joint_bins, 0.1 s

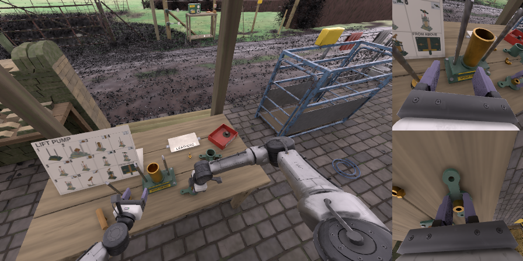R joints 45 52 -80 110 56 -65 -2, 417 -227 789, 9 17 -98, -88 48 0, 24. L joints 61 32 -101 100 153 32 98, 548 8 884, 70 -64 -31, -67 -74 0, 68. Torso joints 373. Base. Camera 219 -52 1521, 50 -45 -74, -66 -75 0

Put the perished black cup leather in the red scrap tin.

134 131 131 131 137 124 120 1 128 128 128 128 128 128 128 184 128 128 128 128
